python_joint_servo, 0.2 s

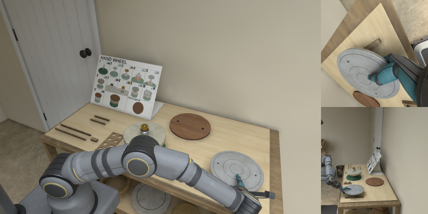R joints 70 58 -9 62 64 72 67, 378 -489 66, 98 17 -3, -3 0 -100, 4, tips 13 32 104, 19 48 105, 4 49 105. Torso joints 450. Base. Camera -189 -418 701, 77 33 -55, 41 -91 2
arm.servo_j([1.224, 1.013, -0.158, 1.084, 1.124, 1.251, 1.161])
arm.gripper.move(0.004)
arm.move_thumb(0.013, 0.032, 0.104)
arm.move_index(0.019, 0.048, 0.105)
arm.move_middle(0.004, 0.049, 0.105)
torso.move(0.450)
base.move(0.000, 0.000, 0.000)

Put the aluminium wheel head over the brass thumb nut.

arm.servo_j([1.223, 0.995, -0.160, 1.088, 1.122, 1.258, 1.171])
arm.gripper.move(0.000)
arm.move_thumb(0.017, 0.061, 0.087)
arm.move_index(0.016, 0.027, 0.094)
arm.move_middle(0.004, 0.037, 0.099)
